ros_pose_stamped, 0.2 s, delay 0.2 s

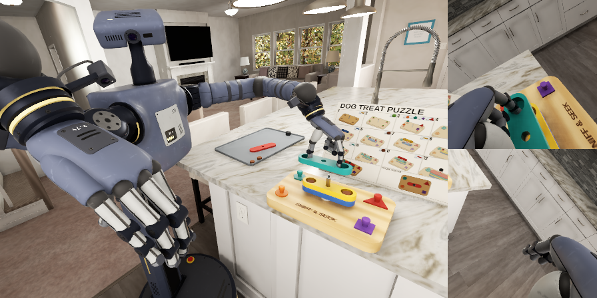R 366 -440 1233, 0 0 -100, 100 0 0, 96, tips 15 -12 123, 21 106 124, 4 106 125, -13 107 122, -28 104 102. L 602 72 1082, -10 -18 -98, -90 43 1, 50, tips 15 -3 125, 15 -90 125, 7 -45 63, -10 -43 56, -22 -42 51. Base. Camera 540 -584 1409, -35 85 -40, 94 34 -9
right_pose: {position: {x: 0.3664, y: -0.4399, z: 1.2326}, orientation: {x: -0.707, y: -0.707, z: 0.000, w: 0.000}}
right_gripper: {position: 0.0960}
right_thumb: {thumb_x: 0.0149, thumb_y: -0.0120, thumb_z: 0.1231}
right_index: {index_x: 0.0211, index_y: 0.1056, index_z: 0.1242}
right_middle: {middle_x: 0.0039, middle_y: 0.1063, middle_z: 0.1253}
right_ring: {ring_x: -0.0125, ring_y: 0.1067, ring_z: 0.1216}
right_little: {little_x: -0.0282, little_y: 0.1044, little_z: 0.1022}
left_pose: {position: {x: 0.6016, y: 0.0722, z: 1.0818}, orientation: {x: 0.532, y: -0.840, z: 0.052, w: 0.090}}
left_gripper: {position: 0.0495}
left_thumb: {thumb_x: 0.0148, thumb_y: -0.0027, thumb_z: 0.1247}
left_index: {index_x: 0.0146, index_y: -0.0898, index_z: 0.1255}
left_middle: {middle_x: 0.0065, middle_y: -0.0445, middle_z: 0.0629}
left_ring: {ring_x: -0.0101, ring_y: -0.0425, ring_z: 0.0560}
left_little: {little_x: -0.0219, little_y: -0.0416, little_z: 0.0506}
base: {forward: 0.0000, left: 0.0000, turn_left: 0.000}

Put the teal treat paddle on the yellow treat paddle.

right_pose: {position: {x: 0.3661, y: -0.4393, z: 1.2330}, orientation: {x: -0.707, y: -0.707, z: 0.000, w: 0.000}}
left_pose: {position: {x: 0.6191, y: 0.0592, z: 1.0693}, orientation: {x: 0.535, y: -0.838, z: 0.057, w: 0.086}}
left_gripper: {position: 0.0341}
left_thumb: {thumb_x: 0.0160, thumb_y: -0.0230, thumb_z: 0.1238}
left_index: {index_x: 0.0159, index_y: -0.0702, index_z: 0.1247}
left_middle: {middle_x: 0.0066, middle_y: -0.0440, middle_z: 0.0632}
left_ring: {ring_x: -0.0102, ring_y: -0.0427, ring_z: 0.0558}
left_little: {little_x: -0.0214, little_y: -0.0412, little_z: 0.0512}
base: {forward: -0.0001, left: 0.0001, turn_left: 0.000}
